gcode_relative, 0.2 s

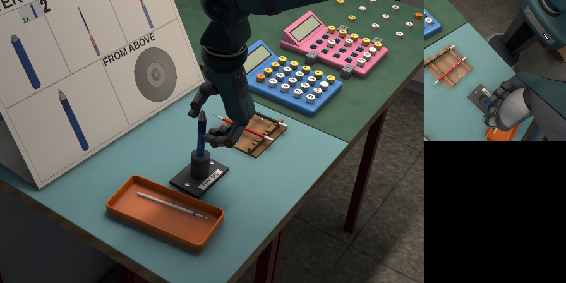R 550 104 117, 60 6 -80, -79 -7 -60, 27, tips 15 26 124, 21 68 125, 4 68 125. Camera 70 752 735, 45 -63 -63, -79 -61 5

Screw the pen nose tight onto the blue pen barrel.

G91 G1 X0.0 Y0.0 Z0.0 A0.0 B0.0 C0.0 S17.8
M100 (thumb) -0.2 4.9 0.0
M100 (index) 0.0 -4.9 0.0
M100 (middle) 0.0 -5.1 0.0
